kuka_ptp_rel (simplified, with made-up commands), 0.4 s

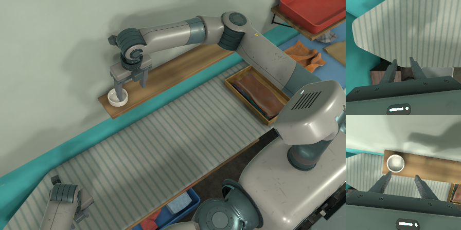R joints 97 -1 -82 78 86 -98 80, 633 121 353, 16 -1 -99, -3 -100 1, 83. L joints 97 87 -115 124 -105 70 -133, 428 492 131, 11 1 -99, 11 -99 0, 45. Torso joints 759. Base. Camera -56 485 1312, 44 -36 -82, -61 -79 2

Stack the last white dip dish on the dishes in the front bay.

R: PTP_REL {A1 -0.92, A2 -3.98, A3 -1.47, A4 -8.99, A5 -1.35, A6 2.30, A7 -4.98}
L: PTP_REL {A1 -0.01, A2 -0.02, A3 0.00, A4 0.04, A5 -0.03, A6 0.01, A7 0.06}
